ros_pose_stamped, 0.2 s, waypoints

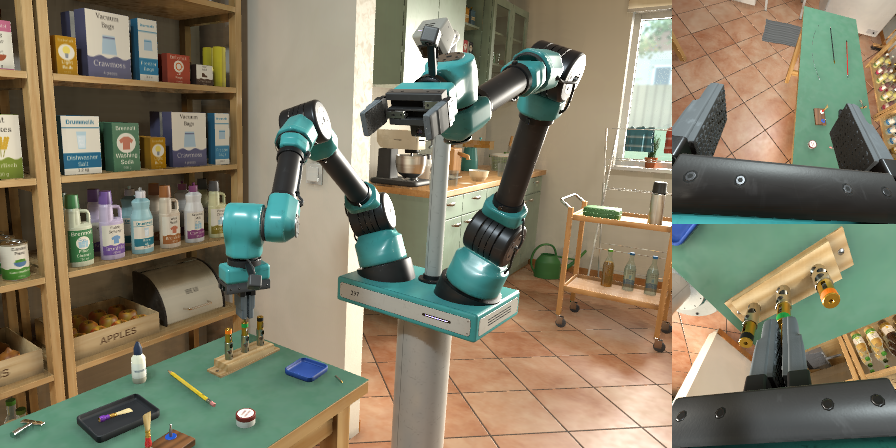R 694 -32 112, 1 0 -100, 95 -30 1, 4. L 714 347 512, 92 7 -39, 8 -100 1, 94. Camera 1364 789 518, -74 -64 -20, -65 76 3
right_pose: {position: {x: 0.6945, y: -0.0319, z: 0.1124}, orientation: {x: 0.808, y: 0.590, z: 0.002, w: 0.001}}
right_gripper: {position: 0.0036}
left_pose: {position: {x: 0.7142, y: 0.3474, z: 0.5116}, orientation: {x: -0.834, y: -0.039, z: -0.550, w: 0.017}}
left_gripper: {position: 0.0940}

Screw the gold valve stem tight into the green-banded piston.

right_pose: {position: {x: 0.6939, y: -0.0305, z: 0.1128}, orientation: {x: 0.886, y: 0.463, z: 0.001, w: 0.002}}
right_gripper: {position: 0.0136}
left_pose: {position: {x: 0.7143, y: 0.3475, z: 0.5116}, orientation: {x: -0.834, y: -0.039, z: -0.550, w: 0.017}}
